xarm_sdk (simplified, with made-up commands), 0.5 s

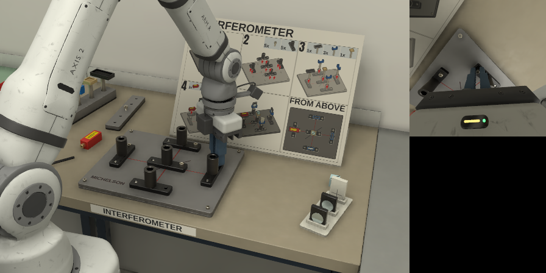R 490 -211 37, 0 0 -100, -69 -72 0, 9. Base. Camera -489 -426 670, 84 21 -50, 25 -97 1
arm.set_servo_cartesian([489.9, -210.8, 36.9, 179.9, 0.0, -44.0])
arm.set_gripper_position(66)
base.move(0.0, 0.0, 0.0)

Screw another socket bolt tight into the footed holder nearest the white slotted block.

arm.set_servo_cartesian([490.5, -209.9, 36.7, 179.8, -0.1, -106.1])
arm.set_gripper_position(0)
base.move(0.1, 0.0, 0.0)
